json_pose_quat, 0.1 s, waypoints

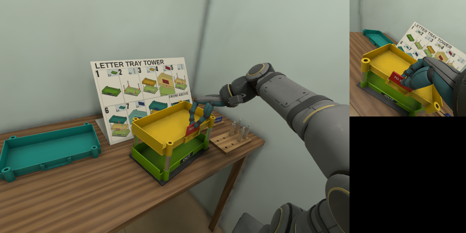R 398 -40 166, 9 30 -95, 100 -4 9, 0, tips 12 33 104, 20 44 105, 5 44 105. Camera 172 360 450, 52 -68 -51, -75 -66 12
{"arm": {"position": [0.398, -0.040, 0.166], "rotation": [0.076, -0.707, -0.689, -0.140], "gripper": 0.000, "thumb": [0.012, 0.033, 0.104], "index": [0.020, 0.044, 0.105], "middle": [0.005, 0.044, 0.105]}}

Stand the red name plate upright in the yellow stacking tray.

{"arm": {"position": [0.397, -0.041, 0.162], "rotation": [0.072, -0.707, -0.690, -0.139], "gripper": 0.001, "thumb": [0.012, 0.046, 0.099], "index": [0.018, 0.037, 0.103], "middle": [0.004, 0.037, 0.102]}}
